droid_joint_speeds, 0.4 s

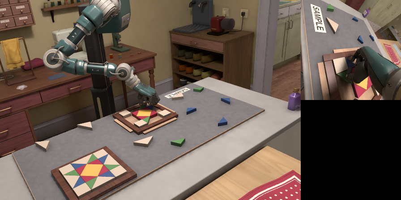R joints -48 34 12 127 26 -43 10, 277 -283 35, 0 0 -100, 100 9 0, 11, tips 17 27 106, 18 63 107, 7 44 69, -10 41 62, -22 40 56. Torso joints 895. Base. Camera 631 -1502 664, -25 87 -42, 97 23 -9

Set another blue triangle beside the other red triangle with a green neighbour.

[0.01, -0.01, -0.01, -0.02, -0.01, 0.01, 0.00, 0.97, 0.002, 0.014, 0.003, 0.003, -0.016, 0.002, 0.000, 0.000, 0.011, 0.000, 0.000, 0.011, 0.000, -0.004, 0.012, 0.000, 0.000, 0.000, 0.000]
